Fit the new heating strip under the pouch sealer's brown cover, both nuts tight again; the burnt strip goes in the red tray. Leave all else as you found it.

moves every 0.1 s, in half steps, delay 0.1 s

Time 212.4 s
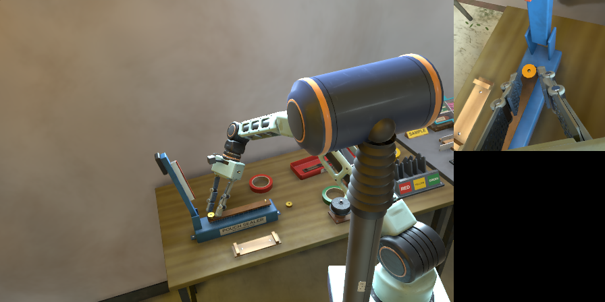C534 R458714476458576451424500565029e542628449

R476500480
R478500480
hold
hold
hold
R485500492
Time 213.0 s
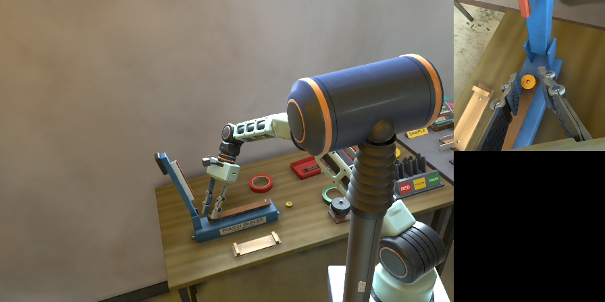C534 R456714473459576450424501565030e540628448

R480500483
R491498479
R508498485
R522500501
R524500518
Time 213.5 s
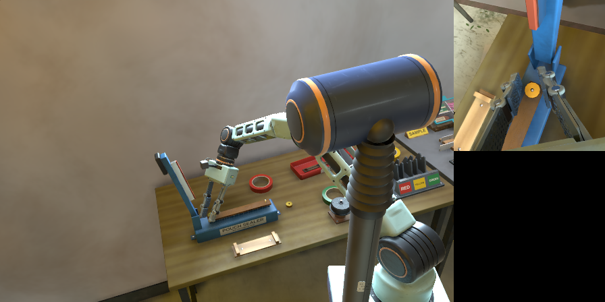C534 R455714469458576451424500565029e541625447

R528500528
R526500529
R510502525
R491500518
R476500496
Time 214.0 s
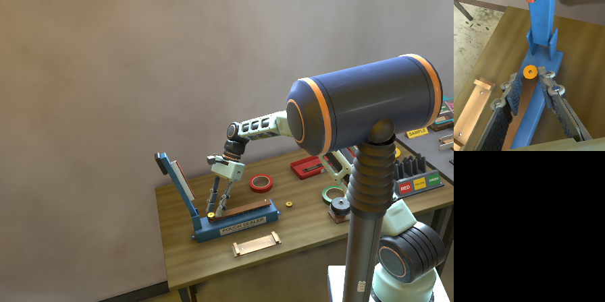C534 R459714476458576451424500565029e543627449

R476500480
R479502478
hold
R488504497
hold
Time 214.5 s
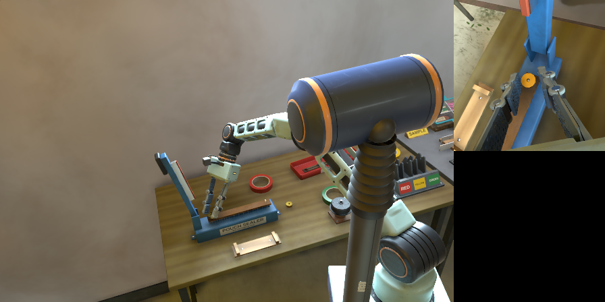C534 R456714473459576450423501564030e540628448

R494500500501502502483
R500500500
R504500499
R501500502501512502500
R502500500502524500500
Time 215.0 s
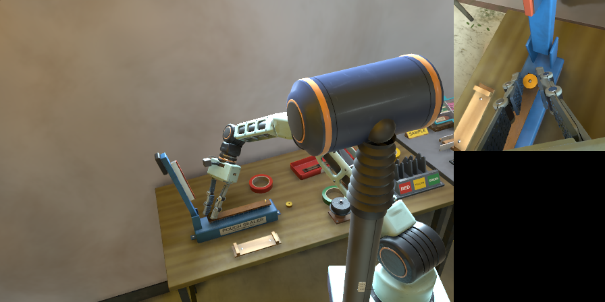C534 R456714473458576451424500565023e542626448

R502498500500542500500
R502498499500558500500
R502498499500568500500
R502498499500570498500
R501498496500572498500
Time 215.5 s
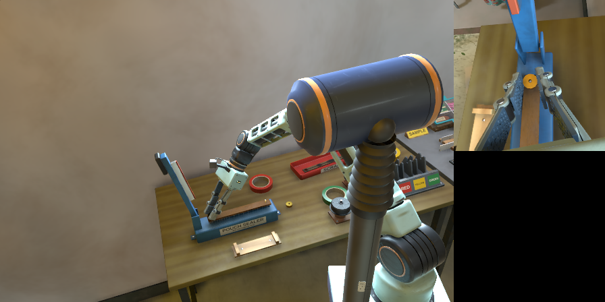C534 R457714472441576472457499590023e550612440

R501498496499572498500
R501498496499570498500
R501498496498564500500
R503498497498548500500
R503498497498530500500
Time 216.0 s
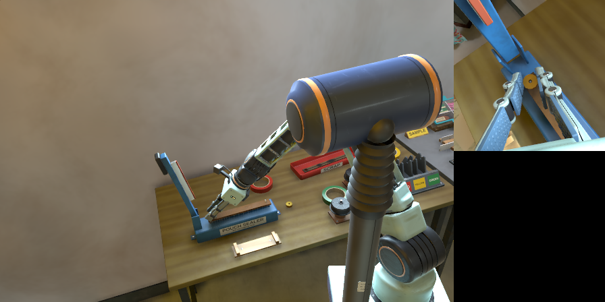C534 R456714471437576514521499598023e554599428

R502498499498514500500
hold
hold
R504498499500498500510
R504498499500498500507
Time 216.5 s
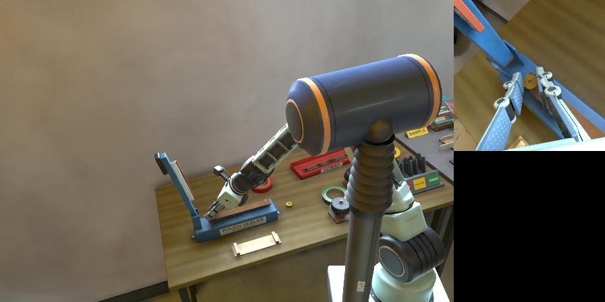C534 R457714471440577523536500593022e555599427

hold
R499502498
R498502500500496500500
R500500506500486500500
R499500512500474500500
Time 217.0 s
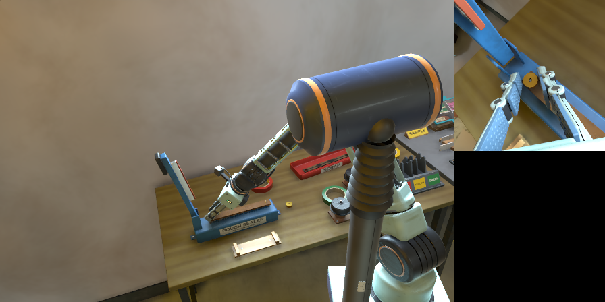C534 R457714471439576521533500594029e554599427

R484500513500468500500
R473500510500468500500
R476500496502468500500
R494502482500468500500
R514498485500468502500
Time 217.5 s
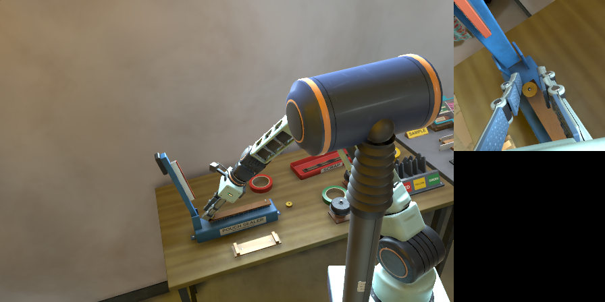C534 R453714471436577502504500600029e550602429

R530500497500468502500
R537502501500468500500
R535500507500468500500
R523500516500468500500
R502500523500468500500
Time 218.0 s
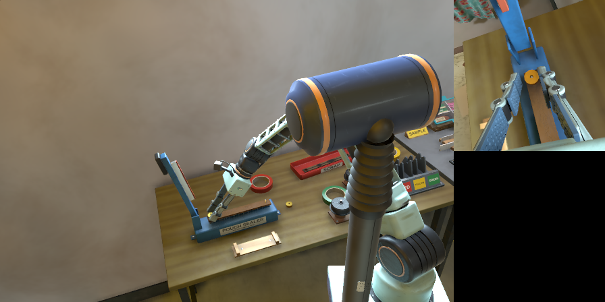C534 R460714472438576483474500597029e553606436

R480502514500468500500
R468502496498468500500
R460502486500468500500
R458504479501470502500
R481502479501470502500
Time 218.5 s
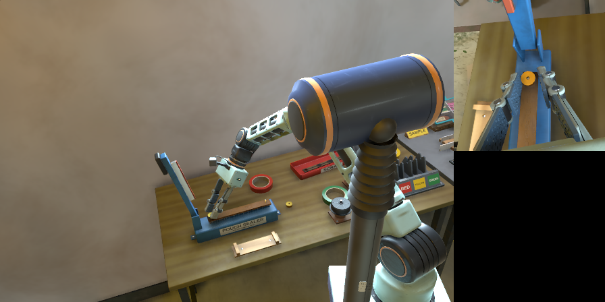C534 R455714472447577464445501584029e544617443

R502500482501470504500
R520500501500470502500
R526498519500472502500
R520500517500482500500
R513502507
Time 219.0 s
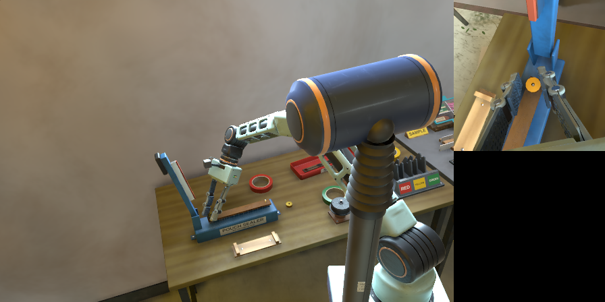C534 R456714471457576452426500567030e542624447

R508500502
hold
R504500499498500500483
R498500500
R494500500500502498500
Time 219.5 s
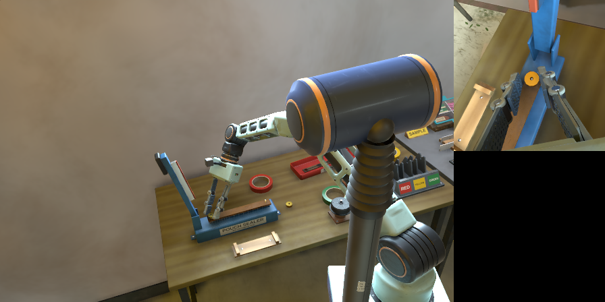C534 R458714473458576451424499565029e542626448

R497500497499510498500
R499500498498522500500
R499500496500542500500
R499500496500560498500
R497500495500570498500e528422445
